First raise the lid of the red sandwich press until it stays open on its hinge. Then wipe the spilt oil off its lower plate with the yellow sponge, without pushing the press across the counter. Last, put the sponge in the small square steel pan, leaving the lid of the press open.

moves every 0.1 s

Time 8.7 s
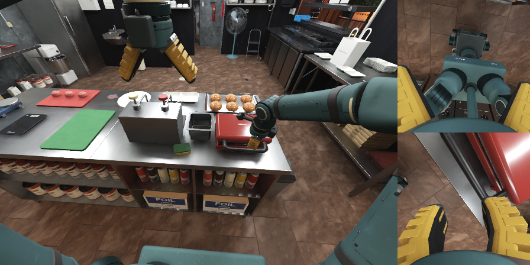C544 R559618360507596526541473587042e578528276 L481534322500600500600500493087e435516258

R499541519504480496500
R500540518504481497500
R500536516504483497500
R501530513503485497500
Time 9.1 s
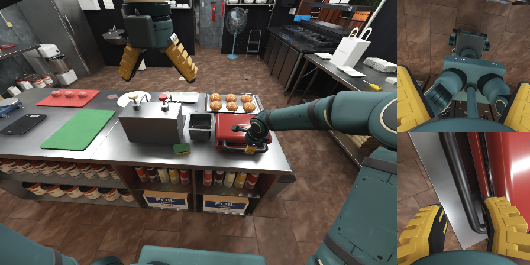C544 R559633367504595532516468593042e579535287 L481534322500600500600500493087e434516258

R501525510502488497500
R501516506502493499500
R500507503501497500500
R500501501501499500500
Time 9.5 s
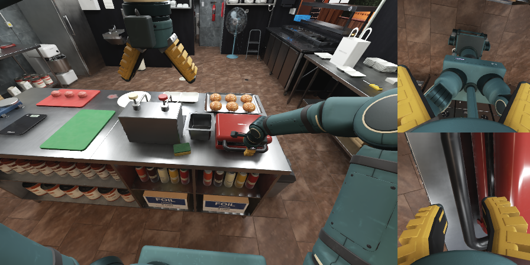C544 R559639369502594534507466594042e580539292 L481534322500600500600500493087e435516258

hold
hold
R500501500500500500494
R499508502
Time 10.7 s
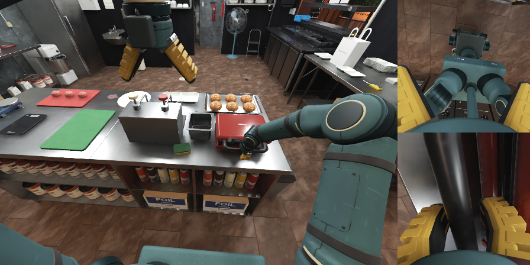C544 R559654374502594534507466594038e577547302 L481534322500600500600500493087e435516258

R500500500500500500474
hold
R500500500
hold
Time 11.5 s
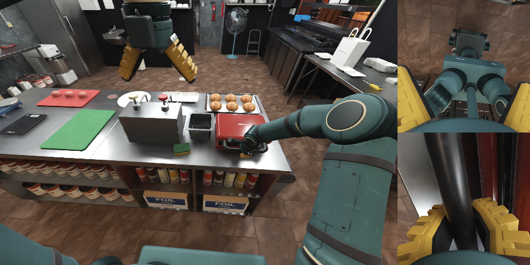C544 R559654374502594534507466594014e577547302 L481534322500600500600500493087e435516258

R500490501502500499500
R500478503504500499500
R500462508507499499500
R501451513510500499507e504480478
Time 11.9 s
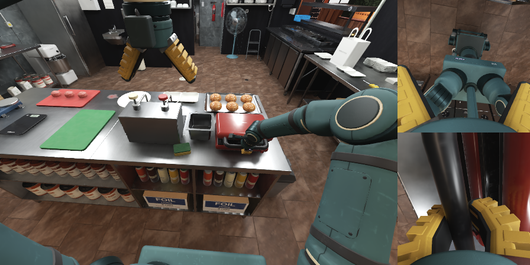C544 R559644376504591540506460591015e576543298 L481534322500600500600500493087e435516258

R501446519512500499500e503481478
R502447524513500500500e499483481
R502448529514500499500e496486484
R502449531515500499500e495489489
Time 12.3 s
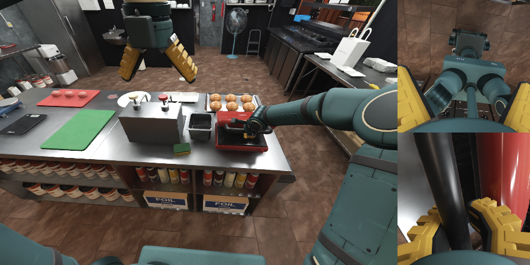C544 R560623385505583556506444582013e576536290 L481534322500600500600500493087e435516258

R502451534515500499500
R502454537515500499500
R503457540516500499500
R503460541516500499500
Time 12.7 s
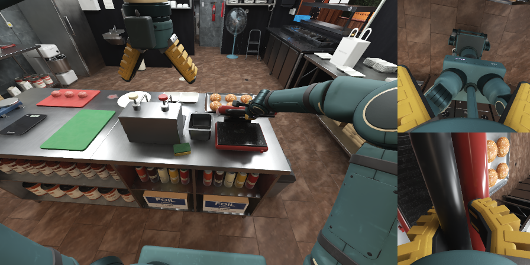C544 R561604399506569573505427568014e574534289 L481534322500600500600500493087e435516258

R503462544517500499500
R503465545517500499500
R504467548518500498500
R504470549518500498500
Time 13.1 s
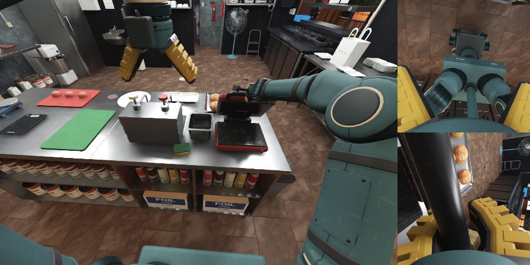C544 R562590417507550587503413550014e568537295 L481534322500600500600500493087e435516258

R503475549517500499500
R503477551518500499500
R504481553519500499500
R504483554520500499500
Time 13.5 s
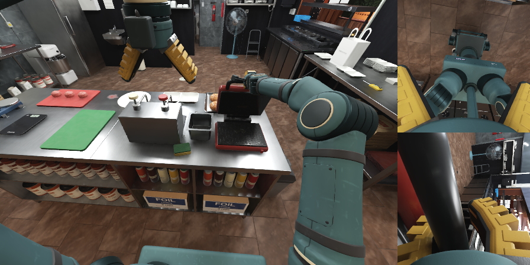C544 R563582438507527596502404527014e567548307 L481534322500600500600500493087e435516258

R505488551519500499500
R505492546518500499500
R506496538515501499500
R505500528511501499500
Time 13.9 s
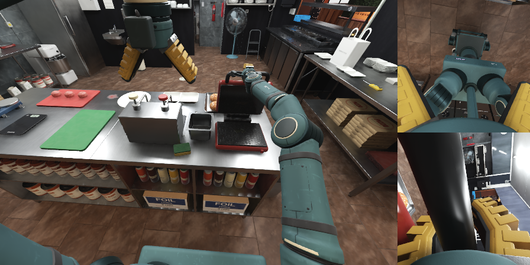C544 R565579455507505600500400505014e565572321 L481534322500600500600500493087e434516258

R503501517507500500500
R502501510504500500520
hold
hold
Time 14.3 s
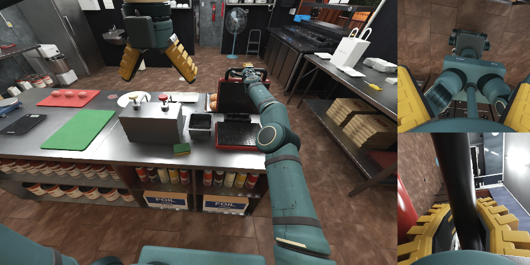C544 R565579459507500600500400500015e559583326 L481534322500600500600500493087e435516258

R500500500501500500500
hold
hold
hold
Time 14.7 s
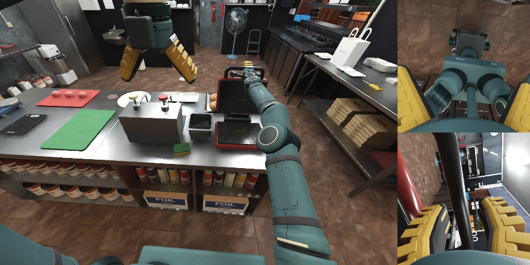C544 R565579459507500600500400500036e559584326 L481534322500600500600500493087e435516258

hold
hold
R500500500
hold
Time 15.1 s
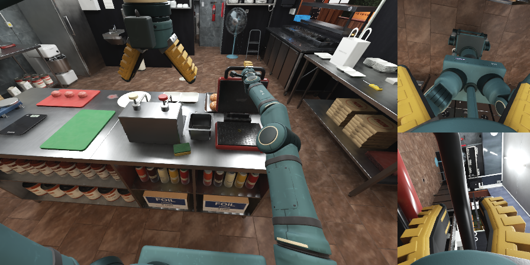C544 R565579459507500600500400500036e559584326 L481534322500600500600500493087e435516258

hold
hold
R501504494499501500500
R498503487
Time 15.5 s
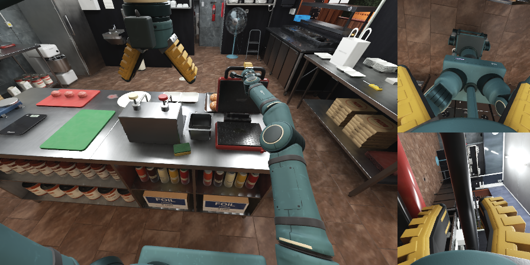C544 R566580457508501600500400501036e562582325 L481534322500600500600500493087e435516258

R495498481
R491499478499499500500e531477483
R483505471494498501500e527469479
R476511463489497502540e518459475
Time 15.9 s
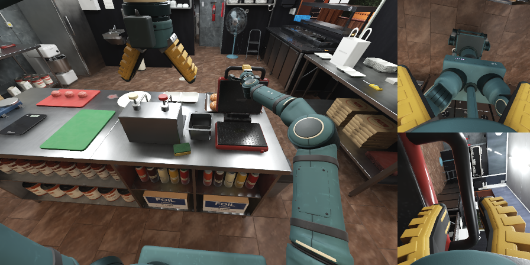C544 R560581447507505600501400505036e574571317 L481534322500600500600500493087e434516258

R470515458484497503540e505453474
R467519458481497503540e494456477
R464521463479497503540e484461481
R462524466479497503540e479467485
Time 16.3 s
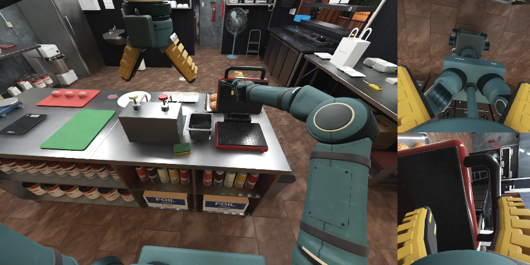C544 R546588430502530595504405530076e574553308 L481534322500600500600500493087e435516258

R460524467479497504520e478475489
R459524467479497504500e481482492
R460525470479497503500e486491497
R458527471479497503500e490498502
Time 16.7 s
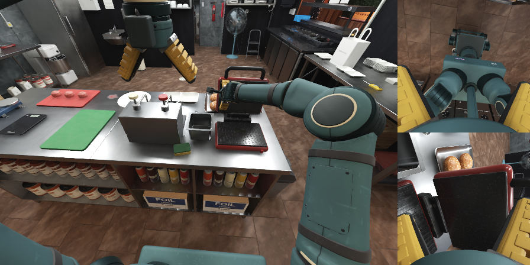C544 R530598417496556583506417556084e567545304 L481534322500600500600500493087e435516258

R458528473479497503500
R457528473479497504500
R458529474480497504500
R458531475480497503500
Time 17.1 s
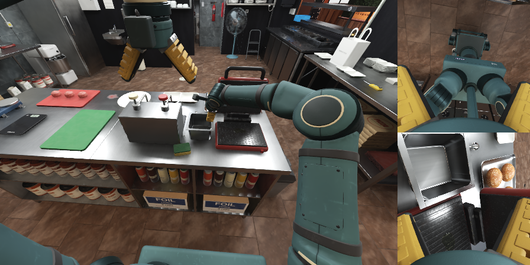C544 R513610406490576564507436577084e564548307 L481534322500600500600500493087e435516258

R459532477480497503500
R459532478479497504500
R460534479479497504500
R461536480480497503500
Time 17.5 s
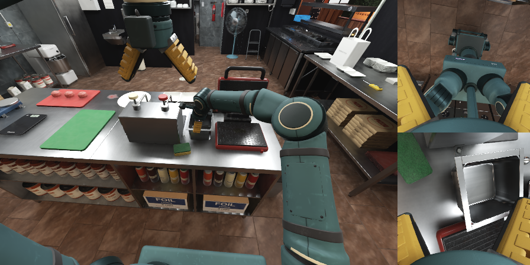C544 R496623397484591539506462592084e557556315 L481534322500600500600500493087e435516258

R463538482481497503500
R465540483481497503500
R470542486481497503500e481542519
R476541489483497503500
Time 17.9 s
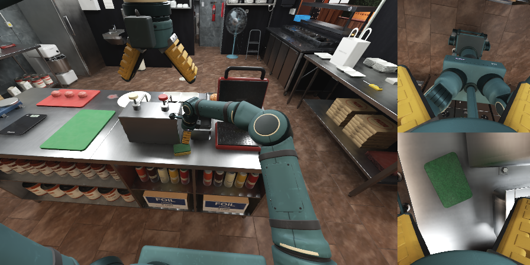C544 R482640391479597513503488599084e549570323 L481534322500600500600500493087e435516258

R485535494486498503500
R491526497490498502500
R496515498
hold
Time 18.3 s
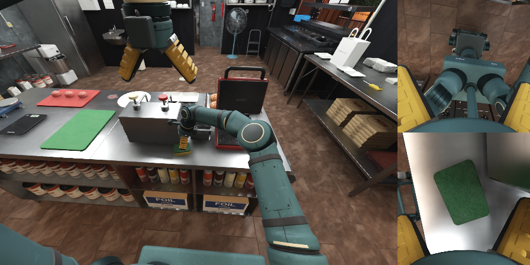C544 R479649389477597501501499600086e544582326 L481534322500600500600500493087e435516258

hold
hold
R499510500
R498520500
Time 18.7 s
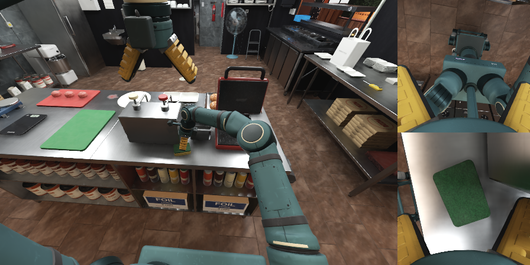C544 R479651389477597501501499600084e544582326 L481534322500600500600500493087e435516258

R497531500
R497533500
R497529499
R498519500
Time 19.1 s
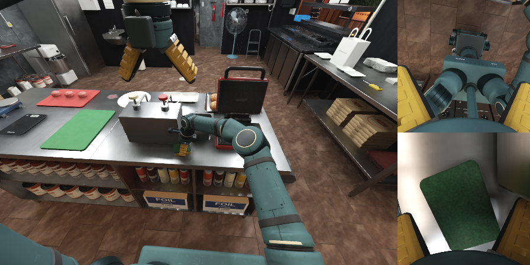C544 R477664389477597501501500600084e541589328 L481534322500600500600500493087e435516258

R498510500
hold
hold
R500500500500500500460
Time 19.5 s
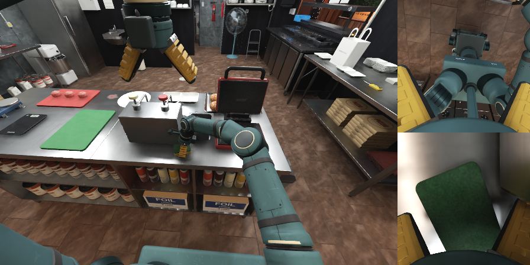C544 R477665389477597501501499600084e541591328 L481534322500600500600500493087e435516258

R500500500500500500460
R500500500500500500460
R500500500500500500460
R500500500500500500467
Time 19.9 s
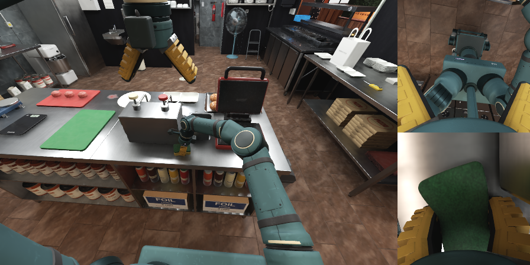C544 R477665389477597501501499600049e541591328 L481534322500600500600500493087e435516258

hold
hold
hold
hold
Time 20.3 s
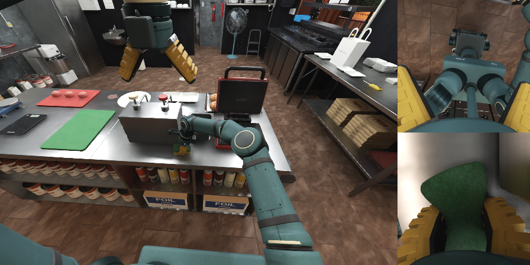C544 R477665389477597501501499600037e541591328 L481534322500600500600500493087e435516258

hold
R504490500500502500493
R509478501500505500504
R517469503500511501500
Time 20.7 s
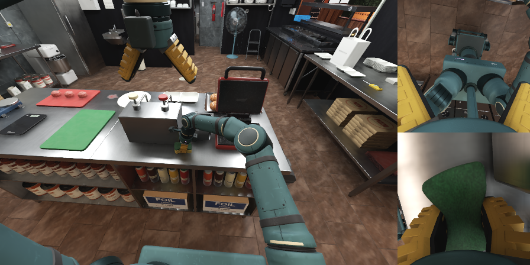C544 R479659389477597502506499600036e543587327 L481534322500600500600500493087e435516258

R523468502499517501500
R528471502499520500504e524474493
R532474502500520500500
R534479501500519500500
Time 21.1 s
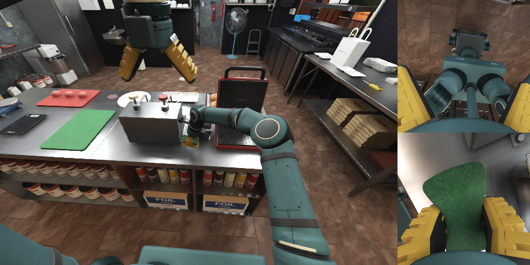C544 R491648390477597508533499595036e552576324 L481534322500600500600500493087e435516258

R537480500500520500500
R537483500499520500500
R538485501499520500500
R540487501500520499500
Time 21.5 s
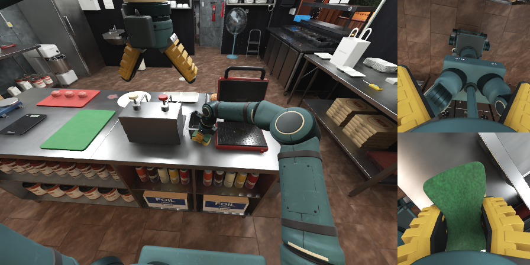C544 R507641390480597514558500581036e562566319 L481534322500600500600500493087e435516258

R540489502500520499500
R539491504500520500500
R540493507500520500500
R539495510500519500500
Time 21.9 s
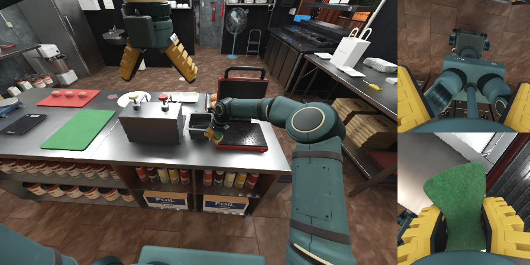C544 R523637392485597519579500562036e568560314 L481534322500600500600500493087e435516258

R539496513500520500500
R537499517500520500500e508505500
R535502522500520500500
R531506526500520500500
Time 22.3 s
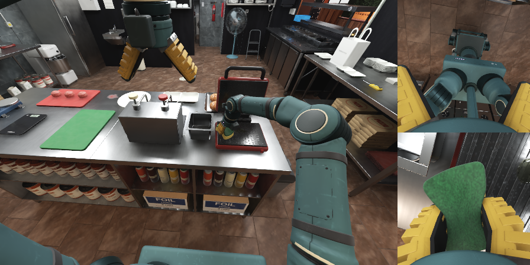C544 R538637400491597522593500537036e571561314 L481534322500600500600500493087e435516258

R526509529500520500500
R520513531500520499500
R517517533500520499500
R511521530501518499500
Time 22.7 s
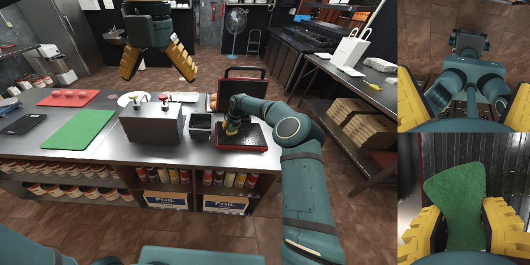C544 R547643413498597523600500510036e566571320 L481534322500600500600500493087e435516258

R507523525501517500500
R503521516501513500500
R501516508501509500500
R500510503500505499500
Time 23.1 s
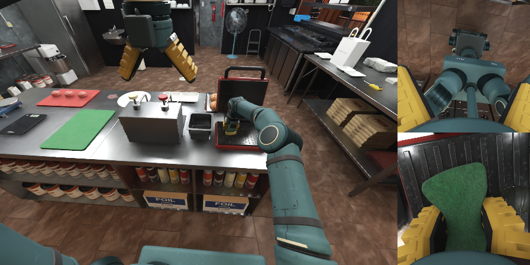C544 R548650418502597524600500492035e560583325 L481534322500600500600500493087e435516258

hold
R500504500500500500500
R500503500
R500503500500500500500
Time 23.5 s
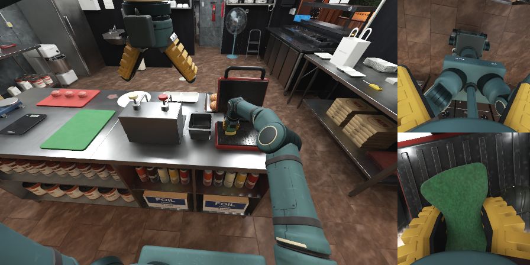C544 R548650418502597524600500491035e559583326 L481534322500600500600500493087e435516258

hold
R501503501
R509503503
R519503505
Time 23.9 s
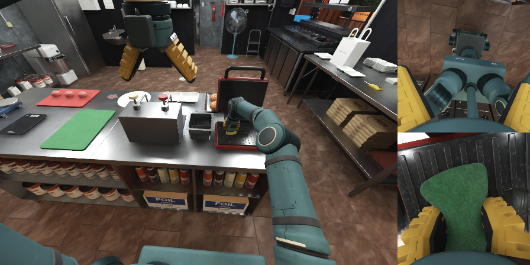C544 R550651419503597524600500491035e559584326 L481534322500600500600500493087e435516258

R535503505
R547503502
R555503497
R553503493
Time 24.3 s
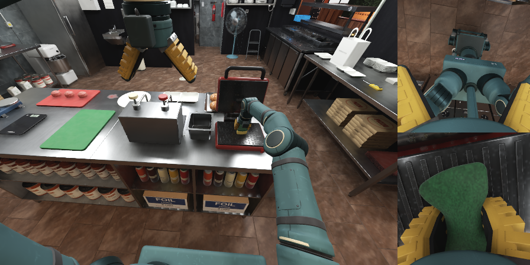C544 R568651419502597524600500491035e566588325 L481534322500600500600500493087e435516258

R542503491
R527503490
R506503490
R487504490
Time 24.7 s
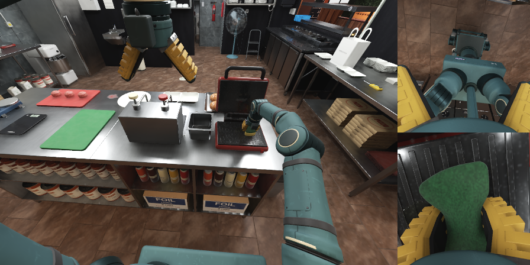C544 R576651416503597524600500491035e574584322 L481534322500600500600500493087e435516258

R466503493
R452503497
R445503502
R447504506
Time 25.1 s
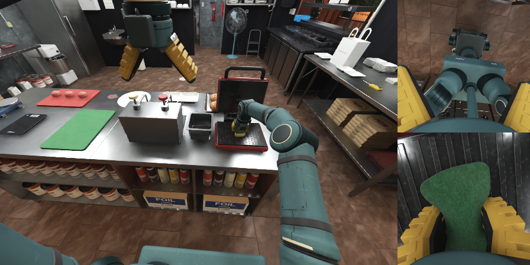C544 R558651416503597524600499491035e568580323 L481534322500600500600500493087e435516258

R457504508
R472503510
R493503510
R511504508
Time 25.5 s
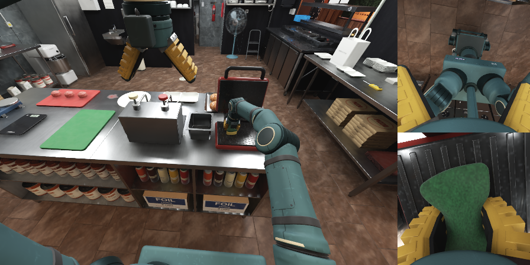C544 R550651419503597524600499491034e559584326 L481534322500600500600500493087e435516258

R533504505
R547504502
R556504497
R554503494
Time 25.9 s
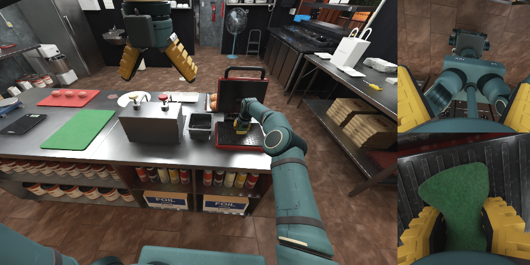C544 R568651420502597524600500491034e565588325 L481534322500600500600500493087e435516258

R544503491
R527504489
R506504489
R487504490
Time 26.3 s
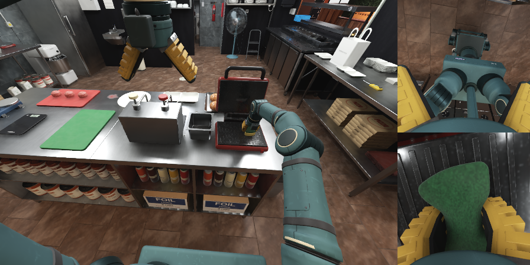C544 R576651416503597524600500491034e573584322 L481534322500600500600500493087e435516258

R467503493
R453503497
R445504502
R447504506
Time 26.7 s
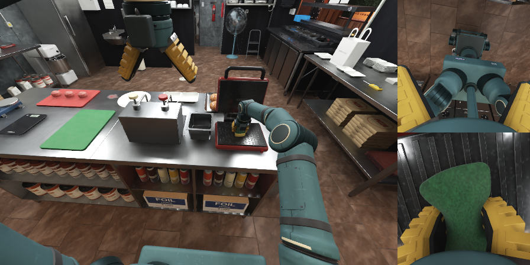C544 R558652416503597524600499491034e567579323 L481534322500600500600500493087e435516259

R457504508
R469504509
R483504506
hold
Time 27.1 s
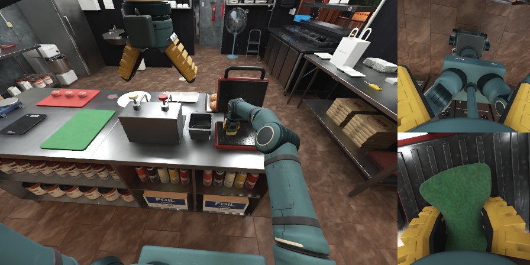C544 R548652418503597524600499491034e558583326 L481534322500600500600500493087e435516258

hold
R498503500
R497501500
R495491501500501501500
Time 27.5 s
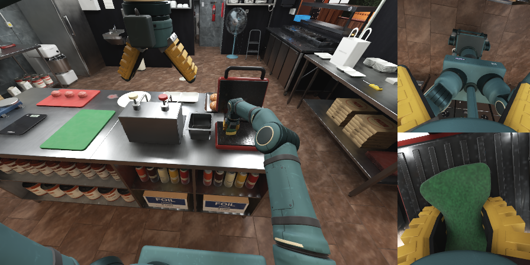C544 R548651418503597524600499491034e558583326 L481534322500600500600500493087e435516258

R492480501500503502500
R486471502501508504500
R479469503502513507500
R471473505503516508500
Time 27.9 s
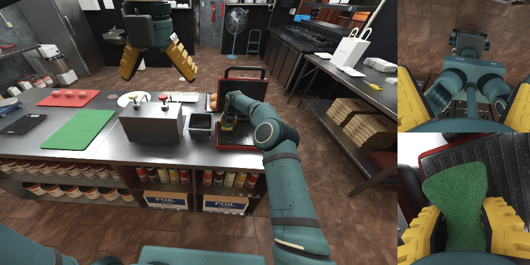C544 R541640419499597526597507478036e555579325 L481534322500600500600500493087e435516258

R466479506503517508500
R463484507503517508500
R463487507503517508500
R462488507503517508500
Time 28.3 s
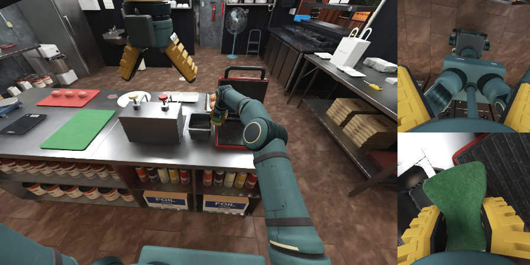C544 R526633422495595530587519455036e547578325 L481534322500600500600500493087e435516258

R461489507503516508500
R461492508503516508500
R462498508503517508500
R466509508503517507500
